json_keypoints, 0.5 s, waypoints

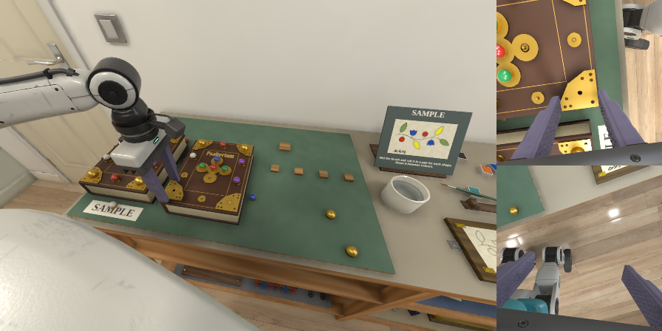R 311 -309 295, 0 0 -100, -17 -98 0, 128. L 310 349 94, 0 0 -100, -96 -30 0, 53. Base. Head 27 46. Camera 142 37 474, 62 32 -72, 46 -89 0
{"right": {"points": [310.7, -309.5, 414.8, 323.7, -236.4, 295.0, 298.0, -382.1, 294.6]}, "left": {"points": [309.8, 349.1, 214.0, 274.9, 337.7, 94.0, 345.0, 359.4, 94.0]}, "base": [0.0, 0.0, 0.000], "head": [0.473, 0.803]}

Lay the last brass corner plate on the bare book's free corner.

{"left": {"points": [309.5, 348.9, 203.6, 279.4, 338.9, 83.6, 340.0, 357.7, 83.6]}}
